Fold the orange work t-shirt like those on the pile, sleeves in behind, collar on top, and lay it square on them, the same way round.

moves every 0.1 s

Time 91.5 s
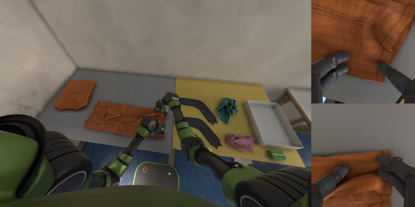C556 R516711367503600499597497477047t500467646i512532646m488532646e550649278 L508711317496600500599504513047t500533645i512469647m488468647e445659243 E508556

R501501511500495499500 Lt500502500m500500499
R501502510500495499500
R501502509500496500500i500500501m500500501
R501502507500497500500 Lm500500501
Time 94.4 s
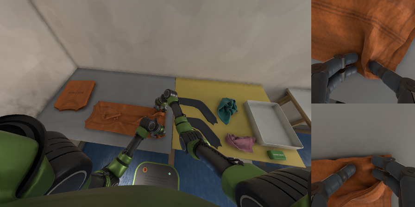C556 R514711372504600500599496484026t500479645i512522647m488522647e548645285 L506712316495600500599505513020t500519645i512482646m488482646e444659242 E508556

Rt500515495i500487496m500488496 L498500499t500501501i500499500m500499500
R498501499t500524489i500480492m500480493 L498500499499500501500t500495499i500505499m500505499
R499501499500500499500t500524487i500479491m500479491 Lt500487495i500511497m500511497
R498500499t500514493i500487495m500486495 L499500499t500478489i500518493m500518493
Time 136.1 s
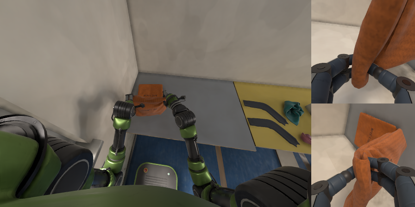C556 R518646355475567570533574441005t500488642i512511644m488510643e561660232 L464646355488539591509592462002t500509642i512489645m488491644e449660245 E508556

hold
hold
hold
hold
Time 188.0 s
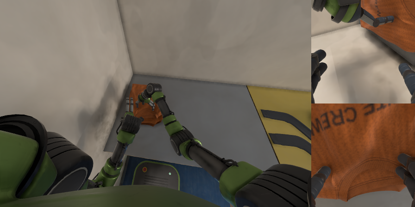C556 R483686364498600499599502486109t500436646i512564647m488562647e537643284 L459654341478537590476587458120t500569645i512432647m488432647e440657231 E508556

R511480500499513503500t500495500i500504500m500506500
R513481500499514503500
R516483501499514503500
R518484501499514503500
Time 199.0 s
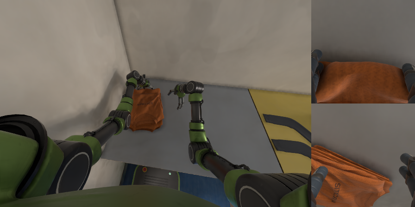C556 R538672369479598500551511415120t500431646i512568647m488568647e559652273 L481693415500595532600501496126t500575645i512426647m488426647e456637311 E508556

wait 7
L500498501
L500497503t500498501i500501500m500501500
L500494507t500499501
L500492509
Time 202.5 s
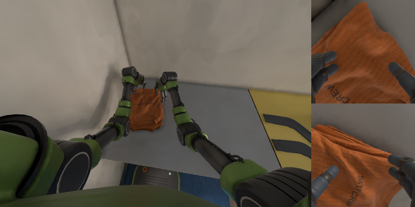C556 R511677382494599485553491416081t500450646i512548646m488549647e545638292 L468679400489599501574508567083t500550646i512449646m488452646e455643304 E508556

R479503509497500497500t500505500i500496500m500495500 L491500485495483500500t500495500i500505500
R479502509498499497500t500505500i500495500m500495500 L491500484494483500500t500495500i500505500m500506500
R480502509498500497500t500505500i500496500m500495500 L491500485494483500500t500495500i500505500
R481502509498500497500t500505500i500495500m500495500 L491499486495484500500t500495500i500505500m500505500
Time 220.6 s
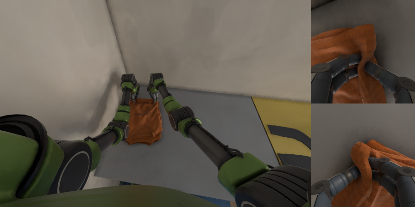C556 R500692384507595470552471420004t500491641i512512644m488512645e534621306 L459692386487596474543529586003t500510642i512490644m488490644e453646299 E508556

R501495498e500491502 L500495497e500494500
R501486497e500483502 L499486498e500485500
R502476497i500482492e500476501 L499477498e500477501
R502470498t500522487e500473501 L500470498e500473501
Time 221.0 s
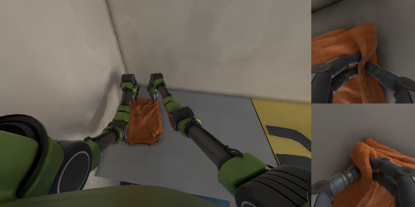C556 R500692384507595470552471420004t500491641i512512644m488512645e534622305 L459692385487596474543529585002t500510642i512490644m488490644e453646299 E508556

R502469498e500472502 L501469498e500473502
R502471498e500472502 L501471499e500474502
R501477499e500471503 L500478499e500474501
R501486499e499476504 L500486499e500480501
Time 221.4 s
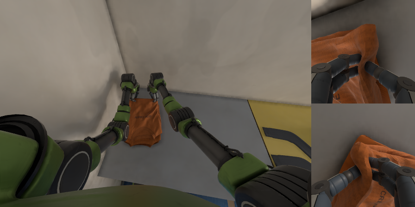C556 R500691384507595470552471420004t500491641i512512644m488512645e534622305 L459691385487596474543529585002t500510642i512490644m488490644e453646299 E508556

L500494499
hold
hold
hold
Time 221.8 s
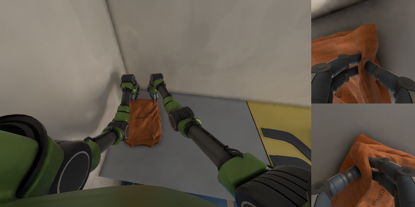C556 R500692384507595470552471420004t500491641i512512644m488512645e534622305 L459693385487596474543529585002t500510642i512490644m488490644e453646299 E508556

hold
hold
R502497498500499500500 L500497498
R502495497499499500500 L501495498
R501491497498498500500 L501491497501500500500
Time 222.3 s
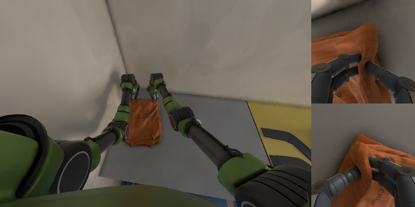C556 R500691384507595469553470421004t500491641i512512644m488512645e534622305 L459691385487596474543529585002t500510642i512490644m488490644e453646299 E508556

R501487496498497500500 L501487495
R502482495498497500500 L501483494
R502479493499497500500 L501479493
R502476492499497500500 L501476492
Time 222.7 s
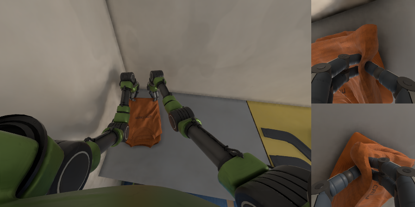C556 R500686382508594467556469423004t500491641i512512644m488512645e534622305 L459686383487596475543528586002t500510642i512490644m488490644e453647298 E508556

R502475491500497500500 L501475491
R502475491500497500500 L501474491
R502475491501497500500 L501474491
R502474491501497500500 L501474491
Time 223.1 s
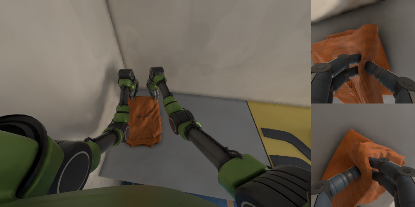C556 R500676380509594468559469425004t500491641i512512644m488512645e535625303 L459676380487596475543528586002t500510642i512490644m488490644e453647297 E508556

R502475490500497500500 L501474491
R502475490500497500500 L501474490
R501475490500497500500 L501474490
R501475490500497499500 L501475489
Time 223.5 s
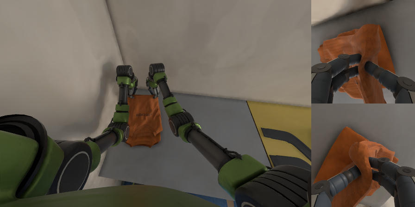C556 R500667376511595469562469427004t500491641i512512644m488512645e535627301 L459667377487596475543528586002t500510642i512490644m488490644e454647298 E508556

R501476490 L501475489
R501476489499497498500 L501475489501501500500
R502476489499497498500 L501474489
R502476489499497498500 L501474488503500499500
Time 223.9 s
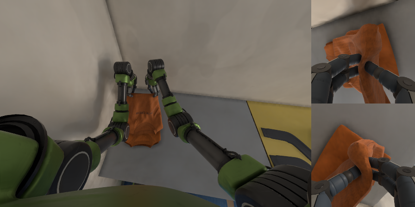C556 R501659373514594469563467430003t500491641i512512644m488512645e534627301 L459658373487596476544527586002t500510642i512490644m488490644e454646298 E508556

R502477488499498497500 L501475487505500498500
R501477488498498497500 L500475486508500496500
R501477487498497497500 L500475486509500496500
R501476487499497497500 L500475486510499495500
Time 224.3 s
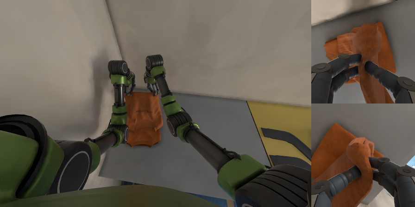C556 R501651369518593468564464432003t500491641i512512644m488512645e532626301 L459650369492599486545516588002t500510642i512490644m488490644e453648296 E508556

R501477487500497497500 L500476485510499495500t500477487
R501477487503498499500 L500476485510500495500
R502478486505498501500 L500476485510501495500
R502478485509499503500 L501477485510501496500
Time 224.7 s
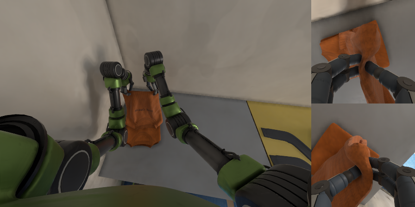C556 R501642365520594473566466432003t500491641i512512644m488512645e531627300 L460641364498600499545502589002t500510642i512491644m488491644e452650292 E508556

R502478484511499504500 L501477484510501496500
R502479483512499505500 L501477484510501497500
R502479483512498506500 L500477484510502497500
R502480484512499505500 L500478484510502498500
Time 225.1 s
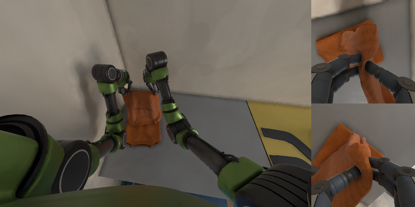C556 R501636360515598486568480429003t500491641i512512644m488512645e532633295 L460634360502599510547490588002t500510642i512491644m488491644e451651289 E508556

R502482485511499505500 L500479485509502498500
R502484486509499504500 L500482487507502498500
R502487488507499503500 L500486489506502499500
R502491492 L501490492504501499500
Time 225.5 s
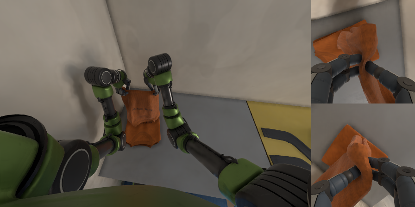C556 R501630356509600500570493429003t500491641i512512644m488512645e533636291 L459628355504598521549480585002t500510642i512491644m488491644e450652288 E508556

R501495495503500501500 L501494495503501499500
L501496497
R501499498 L500498498501500500500
hold
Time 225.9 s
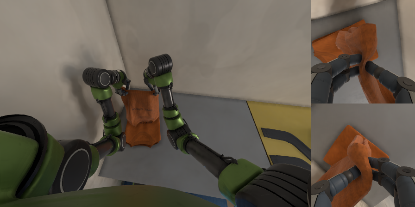C556 R501629355509600502570495428003t500491641i512512644m488512645e533637290 L459627354505597522549478585002t500510642i512491644m488491644e449652287 E508556

hold
hold
hold
hold
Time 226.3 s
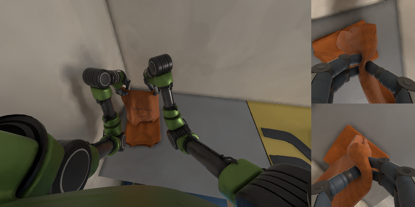C556 R501629355509600501570495428003t500491641i512512644m488512645e533637290 L459627354505597522549478585002t500510642i512491644m488491644e449652287 E508556

hold
hold
hold
hold
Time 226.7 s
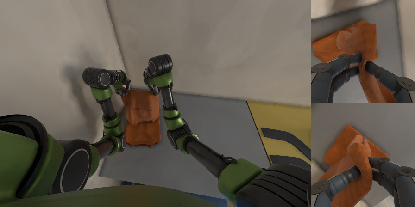C556 R501629355509600501570495428003t500491641i512512644m488512645e533637290 L459627354505597522549478585002t500510642i512491644m488491644e449652287 E508556

hold
hold
hold
hold
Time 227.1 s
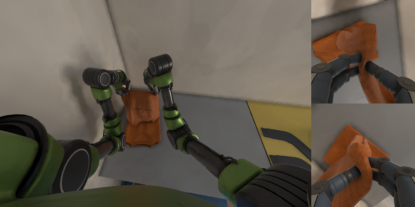C556 R501629355509600501570495428003t500491641i512512644m488512645e533637290 L459627354505597522549478585002t500510642i512491644m488491644e449652287 E508556

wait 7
R501496499 L501496500
R501490499e500490501 L501489500e500490502
R501482499e501482501 L501482500e500482500
R502479499e501478500 L501478499e500478498
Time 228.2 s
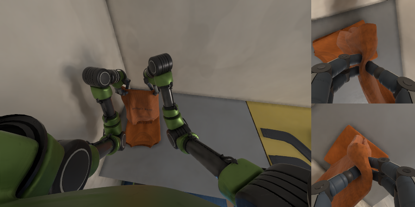C556 R501628355509600501570495428003t500491641i512512644m488512645e533637290 L460626354505597522549478585002t500510642i512491644m488491644e450652287 E508556

R502482498e501482500 L501482498e500482498
hold
hold
R501500500
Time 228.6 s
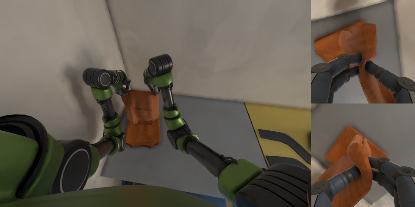C556 R501629355509600502570495428003t500491641i512512644m488512645e533637290 L460627354505597522549478585002t500510642i512491644m488491644e449652287 E508556

hold
hold
hold
hold
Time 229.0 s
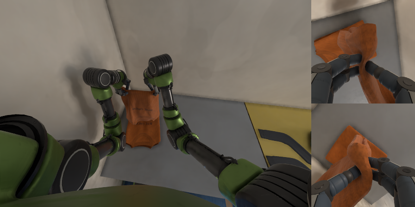C556 R501629355509600501570495428003t500491641i512512644m488512645e533637290 L460627354505597522549478585002t500510642i512491644m488491644e450652287 E508556

B499500500
B493499500
B482497500
B469495500
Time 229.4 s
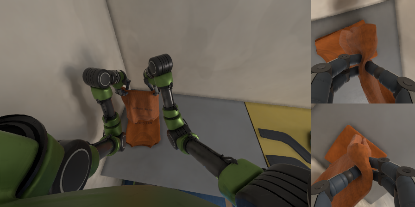C556 R501629354509600501570494428003t500491641i512512644m488512645e533637287 L460627353505597522549479585002t500510642i512491644m488491644e450652285 E508556

B457494500
B448493500
B442492500
B439491500
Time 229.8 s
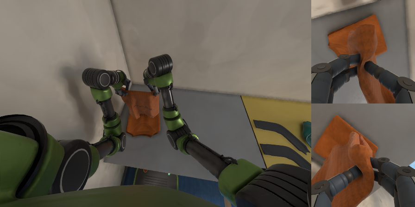C556 R501628354509600502570495428003t500491641i512512644m488512645e533637289 L460626354505597523549478584002t500510642i512491644m488491644e449652287 E508556

B438491499
L501500503 B440492499
B444492500
B450493500
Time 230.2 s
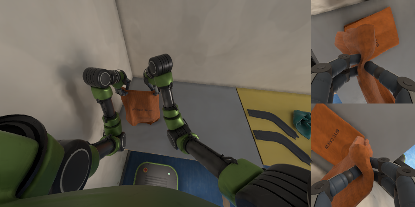C556 R501629355509600502570495428003t500491641i512512644m488512645e533637290 L460626355505597522549478585002t500510642i512491644m488491644e449652288 E508556

B458494500
B468496500
B480497500
B492499500
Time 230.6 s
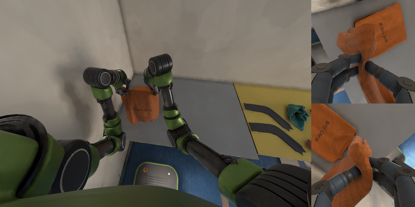C556 R501628356509600502570495428003t500491641i512512644m488512645e533637292 L460626356505597523549478584002t500510642i512491644m488491644e450652290 E508556

hold
hold
hold
hold
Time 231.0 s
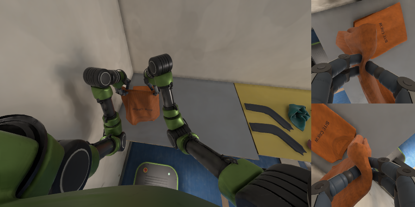C556 R501629355509600501570495428003t500491641i512512644m488512645e533637289 L460627355505597522549479585002t500510642i512491644m488491644e450652286 E508556

hold
hold
hold
hold
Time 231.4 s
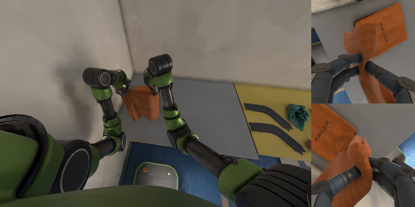C556 R501629355509600502570495428003t500491641i512512644m488512645e533637290 L460626355505597523549478585002t500510642i512491644m488491644e450652288 E508556

hold
hold
hold
hold
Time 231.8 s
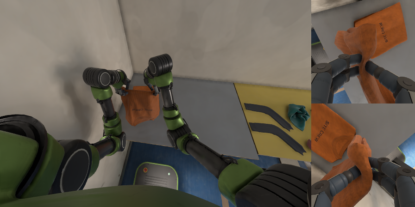C556 R501629355509600501570495428003t500491641i512512644m488512645e533637290 L460627354505597522549478585002t500510642i512491644m488491644e450652287 E508556

R501499498 L501499498
hold
hold
hold
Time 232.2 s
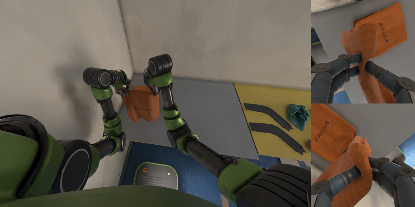C556 R501629355509600501570495428003t500491641i512512644m488512645e533637290 L460627355505597522549478585002t500510642i512491644m488491644e450652287 E508556

hold
hold
hold
hold
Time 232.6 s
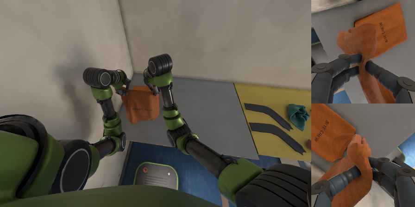C556 R501629355509600501570495428003t500491641i512512644m488512645e533637290 L460627355505597522549478585002t500510642i512491644m488491644e450652287 E508556

hold
hold
hold
hold
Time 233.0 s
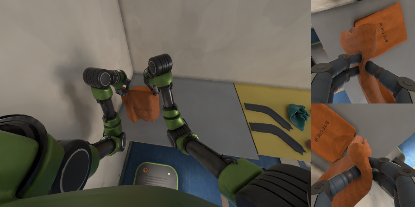C556 R501629355509600501570495428003t500491641i512512644m488512645e533637290 L460627355505597522549478585002t500510642i512491644m488491644e450652287 E508556

hold
hold
hold
hold
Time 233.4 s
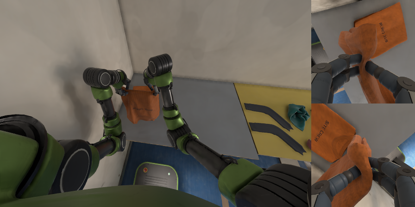C556 R501629355509600501570495428003t500491641i512512644m488512645e533637290 L460627355505597522549478585002t500510642i512491644m488491644e450652287 E508556

hold
hold
hold
hold
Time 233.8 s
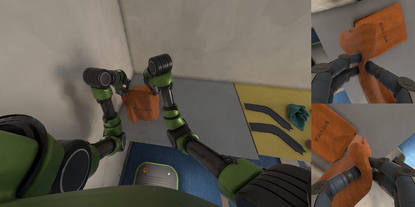C556 R501629355509600501570495428003t500491641i512512644m488512645e533637290 L460627355505597522549478585002t500510642i512491644m488491644e450652287 E508556

hold
hold
hold
hold
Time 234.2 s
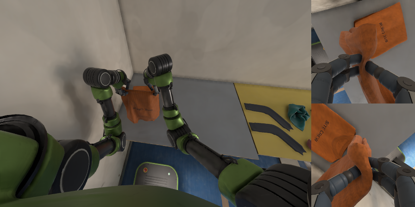C556 R501629355509600501570495428003t500491641i512512644m488512645e533637290 L460627355505597522549478585002t500510642i512491644m488491644e450652287 E508556

hold
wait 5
R501504498e501504500 L501503498e500504501
R501511498e501512500 L501511498e500511501
R501520498e501520500 L501520498e500520500
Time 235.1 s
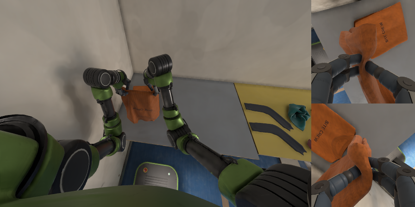C556 R501629355509600501570495428003t500491641i512512644m488512645e533637290 L460627355505597522549478585002t500510642i512491644m488491644e450652287 E508556

R502527499e502525499 L500526499e500525498
R502529499e502527498 L500528499e500526496
R502527499e502526499 L500527499e500525497
R501524498e501525500 L501525498e500525499
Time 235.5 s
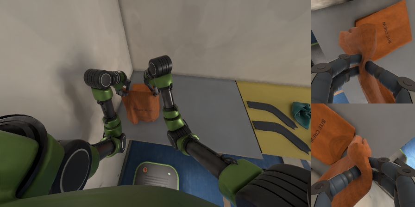C556 R501630355509600501570495428003t500491641i512512644m488512645e533638289 L460628355505597522549478585002t500510642i512491644m488491644e450653285 E508556

R501524498e500525501 L501524498e500525501
R501524498e500525501 L501524498e500525502
R501522499e500524502 L500521499e500524505
R501515499e499519504 L500514499e500519508
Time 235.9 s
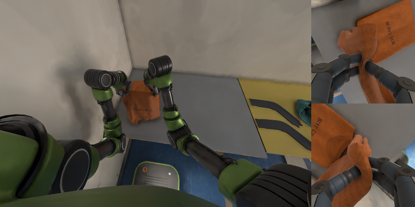C556 R501630355509600501570495428003t500491641i512512644m488512645e533638289 L460628355505597522549478585002t500510642i512491644m488491644e450653286 E508556

hold
hold
hold
hold
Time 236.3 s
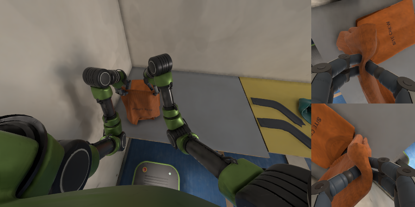C556 R501629355509600501569495428003t500491641i512512644m488512645e533637290 L460626355505597522549478585002t500510642i512491644m488491644e450652287 E508556

hold
hold
hold
hold
